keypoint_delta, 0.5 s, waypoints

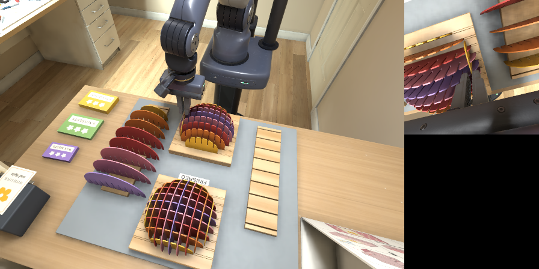R -44 474 452, 0 100 0, -97 0 25, 6. Base. Camera 1441, 2 80 60, 100 -2 0

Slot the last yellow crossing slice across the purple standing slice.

R482467509514500484489500517 B500500500
